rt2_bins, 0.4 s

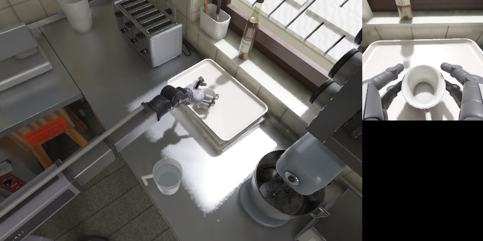R 830 -593 155, 61 -57 -55, -68 -73 0, 66, tips 18 -41 147, 18 41 147, -18 43 146, -18 -42 147. Camera 113 -565 1025, 53 7 -84, 15 -99 1

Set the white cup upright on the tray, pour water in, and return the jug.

0 128 128 128 128 128 128 77 128 123 128 128 133 128 128 140 129 128 116 129
